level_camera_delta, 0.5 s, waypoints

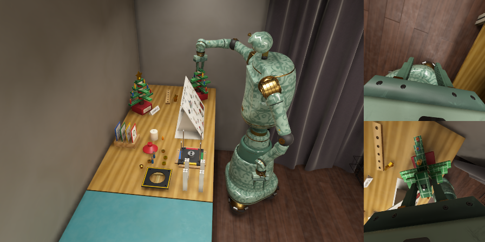R 155 893 2097, -1 100 -1, 88 1 47, 38. L 559 1458 1291, 4 98 -19, -100 4 1, 54. Base. Camera 1954, 0 56 83, 100 0 0

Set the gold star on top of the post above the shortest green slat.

R499488499500500500502 L500500500 B500500500
